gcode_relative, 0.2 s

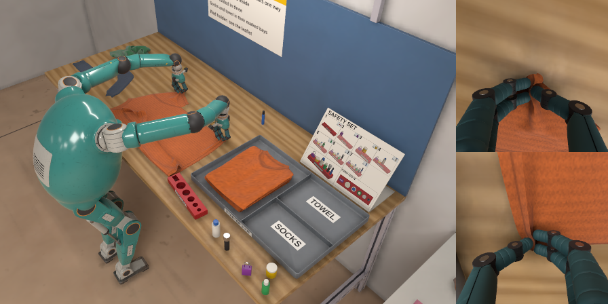R 617 -252 15, 0 1 -100, -5 100 1, 0, tips 0 -7 141, 12 10 143, -12 9 143. L 700 244 15, 11 6 -99, 21 -98 -4, 0, tips 0 7 140, 12 -10 143, -12 -9 142. Base. Camera -439 -1589 1488, 47 57 -68, 77 -64 -1

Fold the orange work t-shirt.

T1 G91 G1 X-0.2 Y1.3 Z-0.7
T1 M100 (thumb) 0.0 -1.0 1.3
T1 M100 (index) 0.0 0.0 1.7
T1 M100 (middle) 0.0 0.5 1.6
T2 M100 (middle) 0.0 0.8 1.3
